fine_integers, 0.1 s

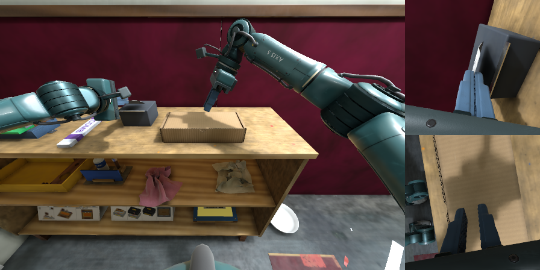R 550 -17 118, -1 41 -91, 100 3 0, 16. L 582 278 126, 94 -2 -34, -34 0 -94, 0. Base. Head 0 34. Camera 118 0 296, 83 0 -56, 0 -100 0
54994,-1750,11818,-19510,-20193,-4174,1640,58232,27846,12632,-14561,14733,-10367,0,0,0,0,-6,6001

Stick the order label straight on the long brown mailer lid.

58184,-3002,13348,-19213,-19848,-4532,0,58215,27345,14454,-14548,14706,-10388,0,24,3,-1,-8,6000
